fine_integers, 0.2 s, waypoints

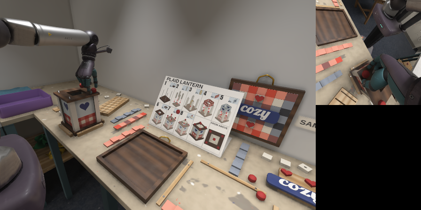R 459 334 218, 22 14 -97, -80 -54 -26, 23, tips 15 22 124, 15 76 125, 6 43 73, -10 39 64, -21 39 57. Base. Camera 152 -400 466, 67 62 -41, 69 -72 4
45899,33434,21823,-25672,13556,-1858,2306,1530,2153,12435,1494,7609,12526,633,4308,7338,-987,3946,6380,-2146,3912,5669,0,0,0

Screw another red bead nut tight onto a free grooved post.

45872,33430,23453,-27000,10495,-1393,2216,1563,2119,12443,1499,7339,12569,633,4309,7357,-988,3952,6543,-2087,3924,5737,-3,-3,-2
